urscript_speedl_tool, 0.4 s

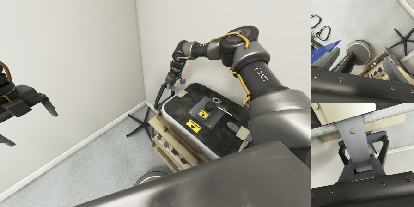R 114 513 595, -11 99 13, -74 1 -67, 40. L -388 300 158, -9 99 -14, 33 17 93, 110. Base. Head -15 50. Camera 752, 0 77 64, 100 0 0

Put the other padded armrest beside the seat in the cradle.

speedl(in_tool([0.022, 0.000, -0.006, 0.00, 0.00, 0.00]), a=5) # right
rq_move(186) # right
speedl(in_tool([0.000, 0.000, 0.000, 0.00, 0.00, 0.00]), a=5) # left
rq_move(0) # left
set_base([0.000, 0.000, 0.000])
set_head([0.00, 0.00])
